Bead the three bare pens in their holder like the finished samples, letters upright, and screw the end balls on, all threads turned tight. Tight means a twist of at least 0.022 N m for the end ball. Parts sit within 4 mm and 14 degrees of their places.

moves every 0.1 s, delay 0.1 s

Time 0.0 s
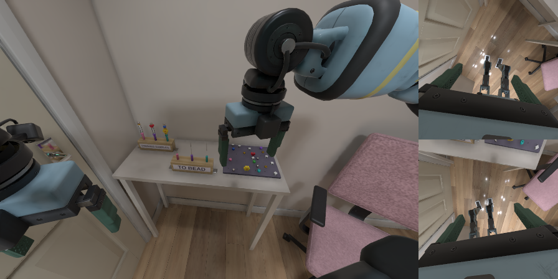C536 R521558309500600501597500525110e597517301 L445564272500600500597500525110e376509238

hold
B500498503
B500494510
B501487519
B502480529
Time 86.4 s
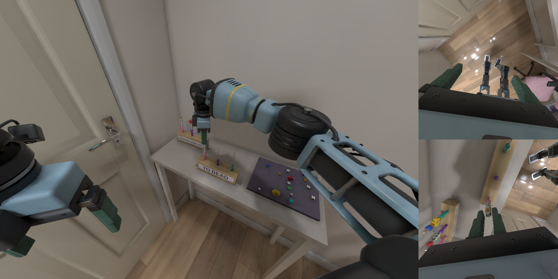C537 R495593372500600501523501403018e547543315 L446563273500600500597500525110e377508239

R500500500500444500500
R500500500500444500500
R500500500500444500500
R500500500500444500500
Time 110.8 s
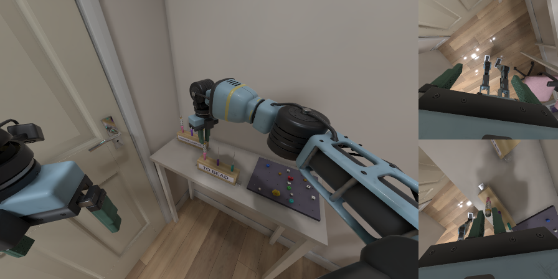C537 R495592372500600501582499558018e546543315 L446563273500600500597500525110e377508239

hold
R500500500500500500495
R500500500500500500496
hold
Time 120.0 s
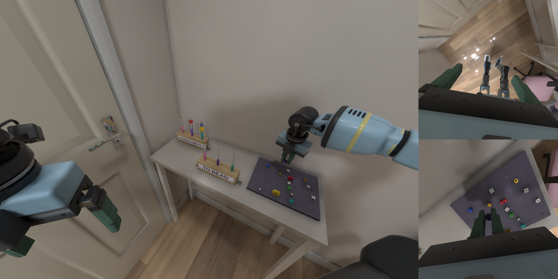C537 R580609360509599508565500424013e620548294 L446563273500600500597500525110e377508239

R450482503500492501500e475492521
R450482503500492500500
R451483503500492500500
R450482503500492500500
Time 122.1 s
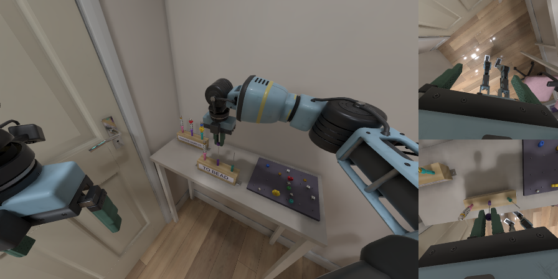C537 R511589365505599511588501453013e572539316 L446563273500600500597500525110e377508239

R500505500
R500505500
R500506500
R500506500
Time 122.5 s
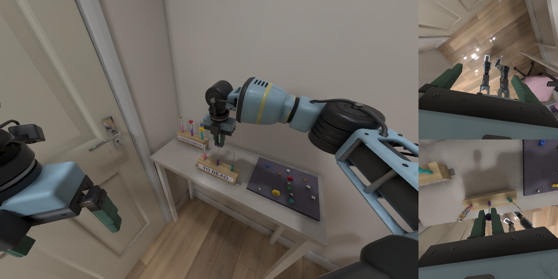C537 R511592365505599510588500453013e572541316 L446563273500600500597500525110e377508239

R500506500
R500506500
R500506500
R500506500
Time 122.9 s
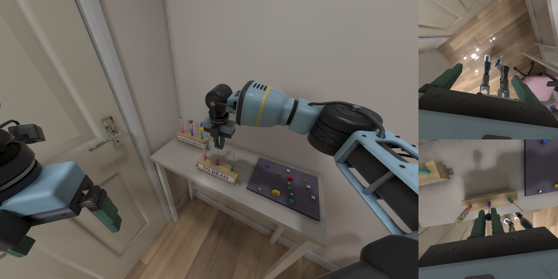C537 R511594365505599510588500453013e572542316 L446563273500600500597500525110e377508239

R500500500
hold
hold
hold
hold
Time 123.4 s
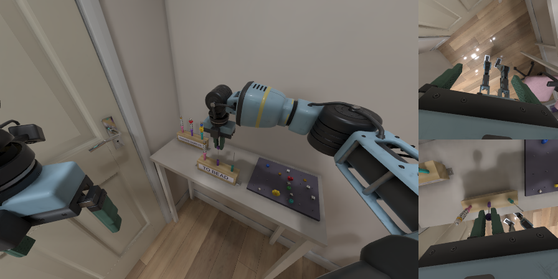C537 R511594365505599510588500453013e572542316 L446563273500600500597500525110e377508239

hold
R500500500500500500509
R500501500
R500503500
R500505500
R500507500
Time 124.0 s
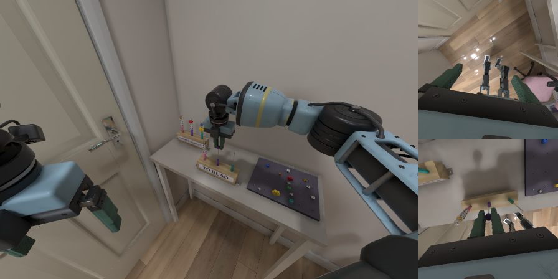C537 R511594365505599510588500453014e572542316 L446563273500600500597500525110e377508239

R500498501
hold
R500497500
hold
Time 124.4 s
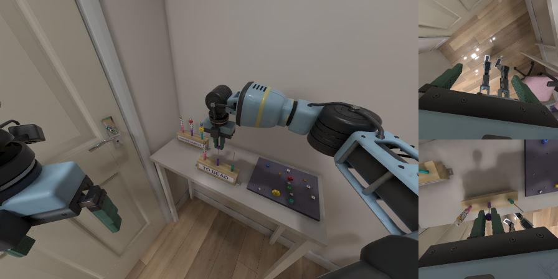C537 R511594365505599510588500453014e572542316 L446563273500600500597500525110e377508239

R500500500
hold
hold
R500502500
R500504500
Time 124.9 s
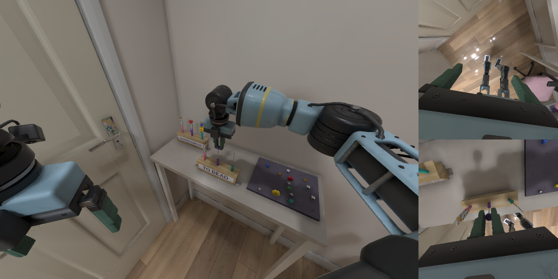C537 R511594365505599510588500453014e572542316 L446563273500600500597500525110e377508239

R500506500
R500505500
R500505500
R500506500
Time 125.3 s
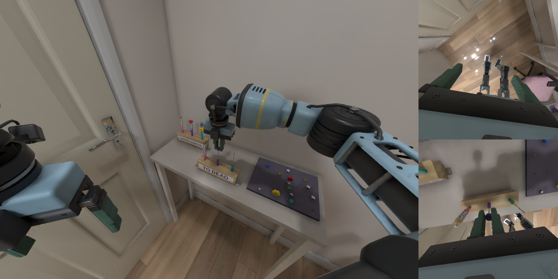C537 R511596365505599510588500453014e572543316 L446563273500600500597500525110e377508239

R500506500
R500505500500500500509
R500504500500500500509
R500504500
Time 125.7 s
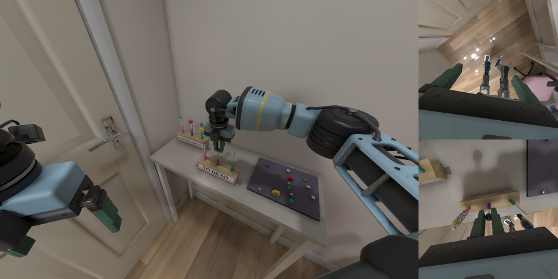C537 R511599365505599510588500453014e572544316 L446563273500600500597500525110e377508239

R500505500
R500505500
R500504500
R500504500
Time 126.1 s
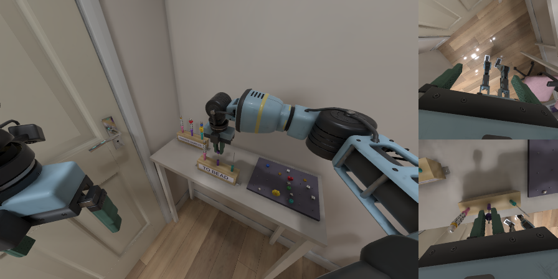C537 R511601365505599510588500453014e572545316 L446563273500600500597500525110e377508239

R500505500
R500505500
R500505500
R500505500
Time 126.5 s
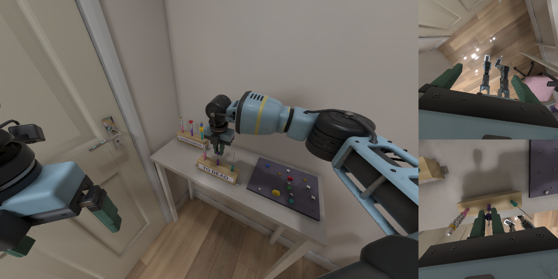C537 R511603365505599510588500453014e572546316 L446563273500600500597500525110e377508239

R500504500
R500504500
R500504500
R500505500
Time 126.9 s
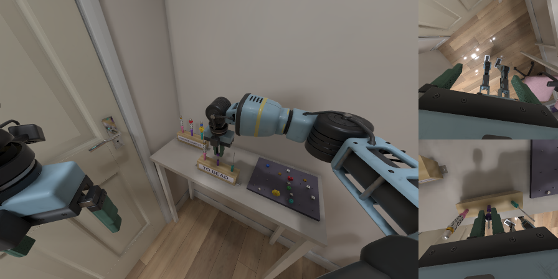C537 R511605365505599510588500453014e572547316 L446563273500600500597500525110e377508239

R500505500
R500505500
R500504500
R500504500
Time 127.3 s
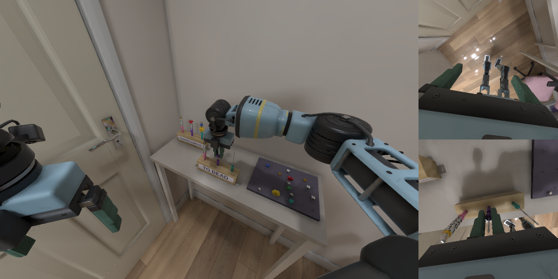C537 R511607365505599510588500453014e572548316 L446563273500600500597500525110e377508239

R500505500
R500505500
R500505500
R500504500
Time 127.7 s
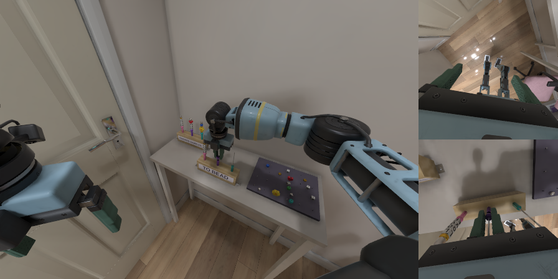C537 R511609365505599510588500453014e572549316 L446563273500600500597500525110e377508239

R500504500
R500503500
R500502500
hold
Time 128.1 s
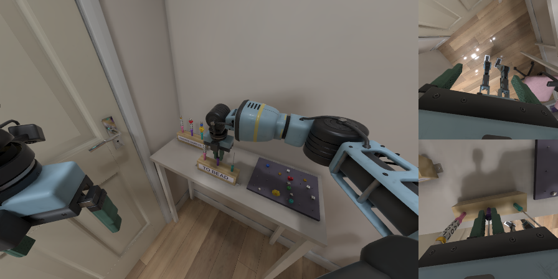C537 R511610365505599510588500453014e572550316 L446563273500600500597500525110e377508239

hold
R500500500500500500510
R500500500500500500509
hold
hold
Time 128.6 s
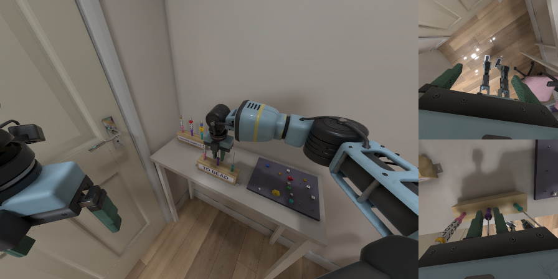C537 R511610365505599510588500453023e572550316 L446563273500600500597500525110e377508239

R500496500
R500488500
R500477500
R500468500
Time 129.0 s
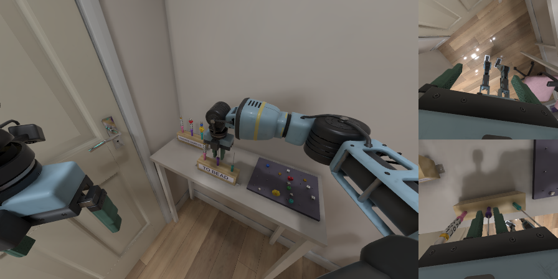C537 R511605365505599510588500453023e572547316 L446563273500600500597500525110e377508239

R500462500
R500460500
R504463499
R512467498
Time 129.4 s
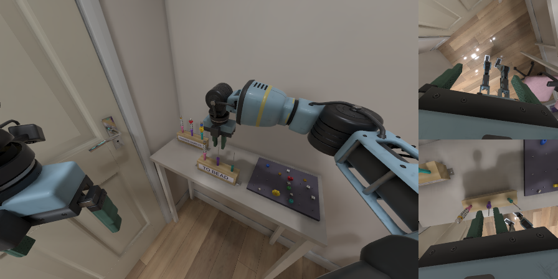C537 R512589365505599510588500453023e572540316 L446563273500600500597500525110e377508239

R523478495500501500500
R536496491499503500500
R545512488498505501500
R549519488498505501500
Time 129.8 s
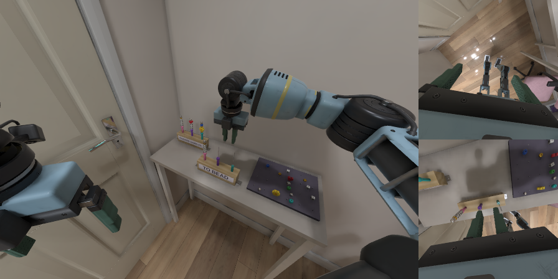C537 R526586361505599509586500449023e586539313 L446564273500600500597500525110e377508239

R549520487498505501500e546508484
R548521487498504500500
R547521488499504501500
R548522488499504501500
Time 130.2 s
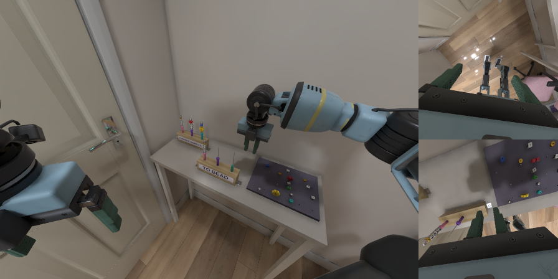C537 R546595355504600507583500444023e605543305 L446564273500600500597500525110e377508239

R548520488499504501500
R548521487498504500500
R547520488498504501500
R547521488498504501500
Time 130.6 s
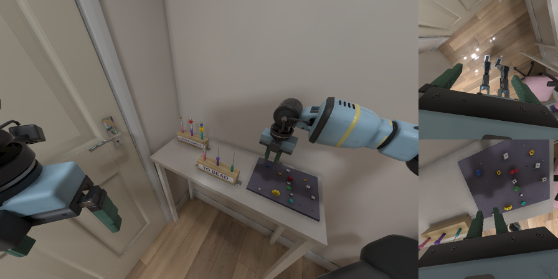C537 R567604350503600504579500439023e620548293 L446564273500600500597500525110e377508239

R547520488499504501500
R548521487499504500500
R548521488499504501500
R547520488499504501500
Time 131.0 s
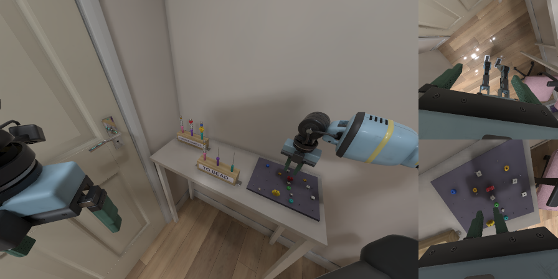C537 R588613344502600503576500434023e631550281 L446564273500600500597500525110e377508239

R544519489499504501500
R536518490499504501500
R526516493
R515515497499501500500
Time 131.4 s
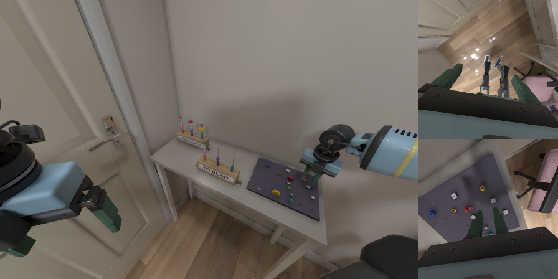C537 R604621340500600501572501431023e637551271 L446564273500600500597500525110e377508239

R507514499
hold
hold
hold
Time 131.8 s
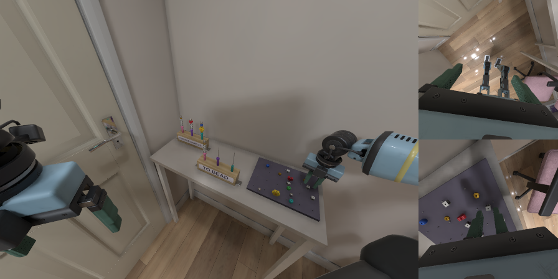C537 R605624339501600501572500431023e637551271 L446564273500600500597500525110e377508239

R500500499
R500501500500500500497
R500506500
R500512500
R500515500
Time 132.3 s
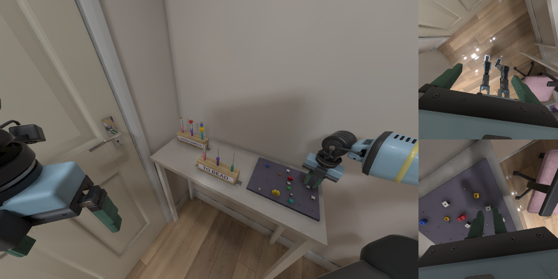C537 R605626339501600500572500431020e637552272 L446564273500600500597500525110e377508239

R500514500
R500510500501499500500
hold
hold
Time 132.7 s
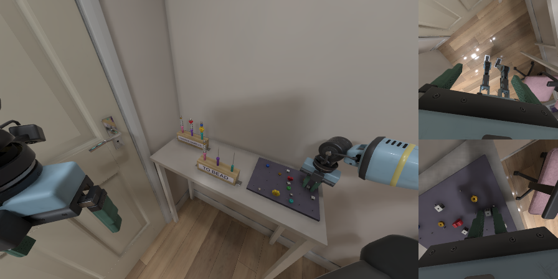C537 R606631339501600501573500431020e636553272 L446564273500600500597500525110e377508239

hold
R500500500500500500494
hold
R500500500500500500495
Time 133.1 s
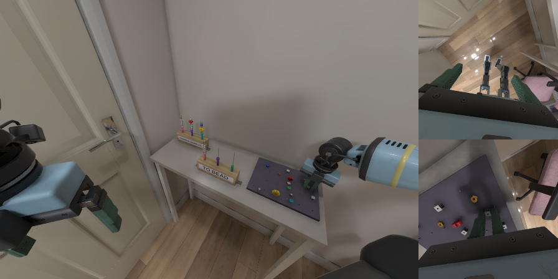C537 R606631339501600501573500431014e636553272 L446564273500600500597500525110e377508239

hold
R500500500500500500496
hold
R500496500
R499487500
R495479501
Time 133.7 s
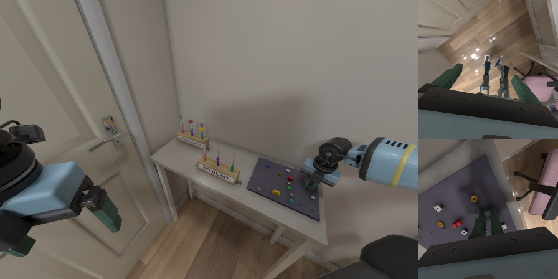C537 R606630339501600501573500431011e637552272 L446564273500600500597500525110e377508239

R487473503e498493505
R477472506499498500500e495493510
R464475509499496500500e489495519
R455479510500496499500
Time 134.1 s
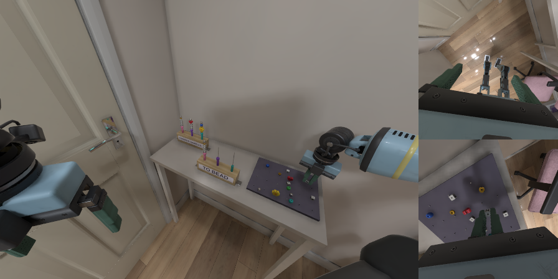C537 R598619341500600501574500432011e634550276 L446564273500600500597500525110e377508239

R452480511500496500500
R452481511500496500500
R452480511500496500500
R452479511500496500500
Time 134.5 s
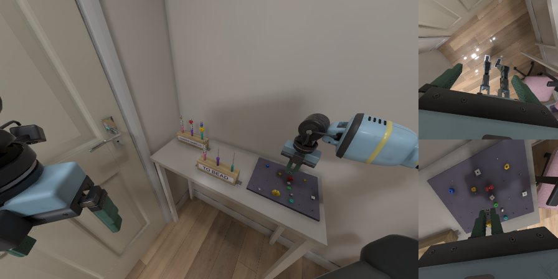C537 R578610346501600501578500437011e625549289 L446564273500600500597500525110e377508239

R453480511500497500500e472492528
R452480512500497500500e468490528
R452479512500496500500e465491527
R452479512500496501500e465491524
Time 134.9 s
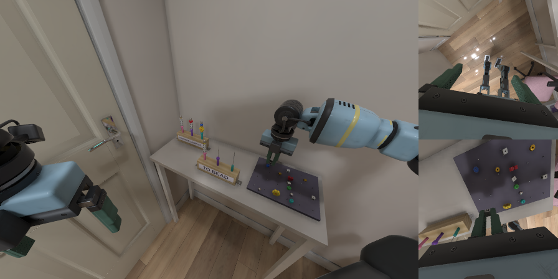C537 R557600351501600501581500441011e611545301 L446563273500600500597500525110e377507239

R453482511500496501500
R453480511500496500500
R452479511501496500500
R451479511501496500500
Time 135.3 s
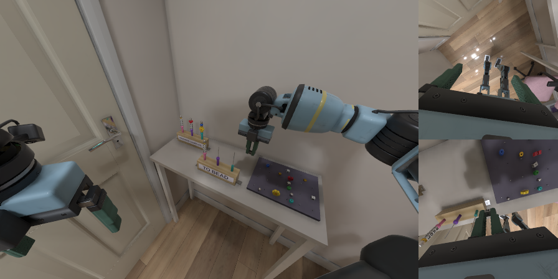C537 R536592356501600501584500446011e594541310 L446563273500600500597500525110e377508239

R452480511500496500500
R454485511500496500500
R460496510500497500500
R470507507501497500500
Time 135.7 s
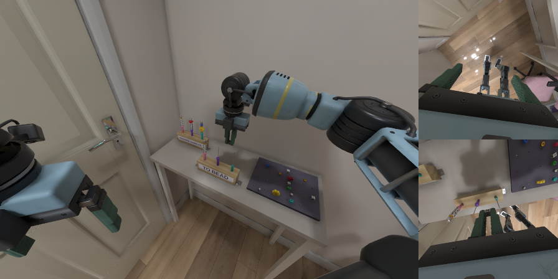C537 R516584361501600501587500451011e575538315 L446563273500600500597500525110e377508239

R485514504
R496514501
R500508500
hold
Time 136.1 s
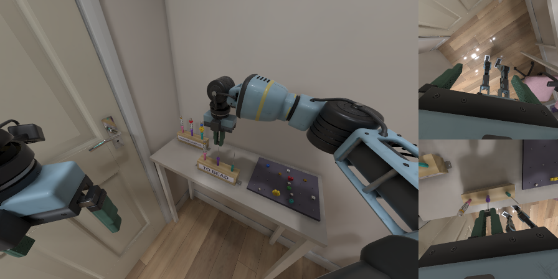C537 R510590363501600502588500453011e571541316 L446563273500600500597500525110e377508239

hold
R500500500
R501502500
R501504500
R500506500
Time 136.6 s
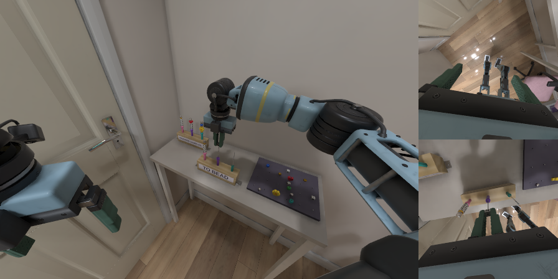C537 R510590363501600502588500453011e571541316 L446563273500600500597500525110e377508239

R499506500
R500506500
R500506500
R500506500
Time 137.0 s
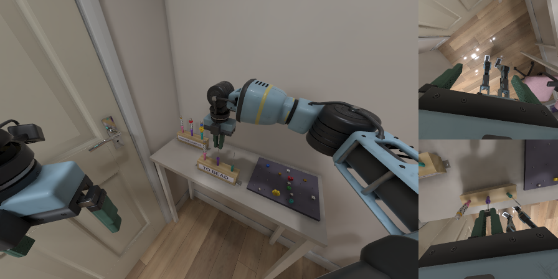C537 R510593363501600502588500453011e571543316 L446563273500600500597500525110e377508239

R500506500
R500506500
R500506500
R500505500
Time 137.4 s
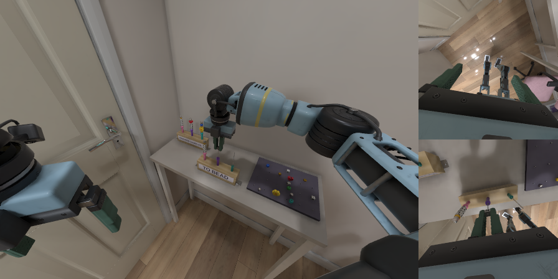C537 R510595363501600502588500453011e571544316 L446563273500600500597500525110e377508239

R500505500
R500506500
R500506500
R500506500
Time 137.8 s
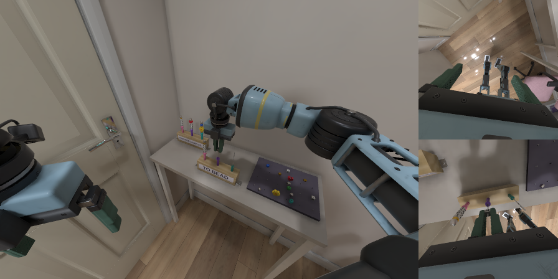C537 R510598363501600502588500453011e571545316 L446563273500600500597500525110e377508239

R500506500
R500506500
R500506500
R500506500
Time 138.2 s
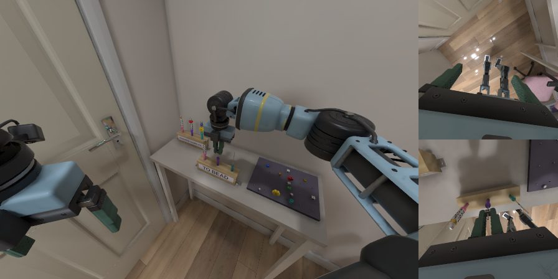C537 R510600363501600502588500453011e571546316 L446563273500600500597500525110e377508239

R500505500
R500505500
R500506500
R500506500
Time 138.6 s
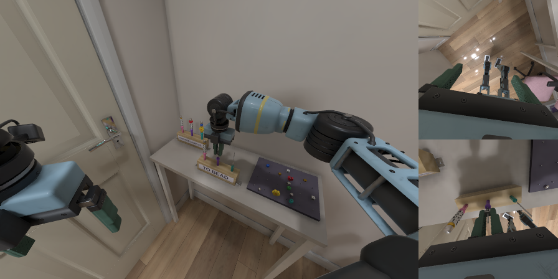C537 R510603363501600502588500453011e571547316 L446563273500600500597500525110e377508239

R500506500
R500506499e500499500
R500506500
R500504500
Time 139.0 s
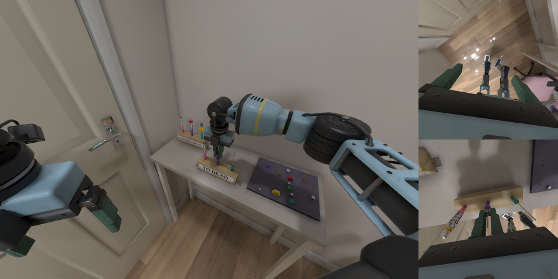C537 R510605363501600502588500453011e571548316 L446563273500600500597500525110e377508239

R500505500
R500503500
hold
R500500500
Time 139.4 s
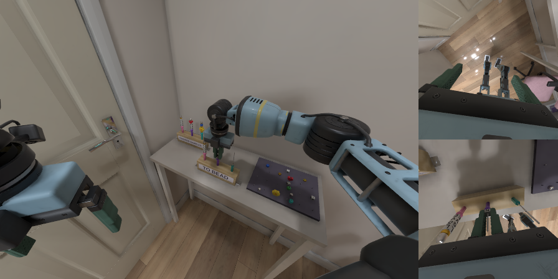C537 R510607363501600502588500453011e571548316 L446564273500600500597500525110e377508239

hold
hold
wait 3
R500500500500500500510
R500500500499500500509
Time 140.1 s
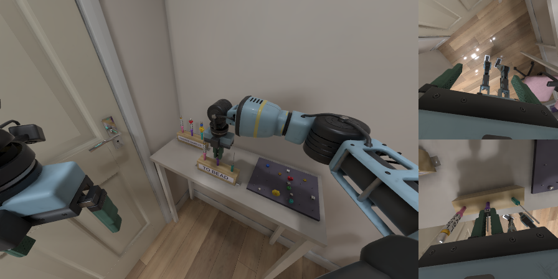C537 R510607363501600502588500453012e571548316 L446564273500600500597500525110e377508239

hold
hold
R500497500
R500489500
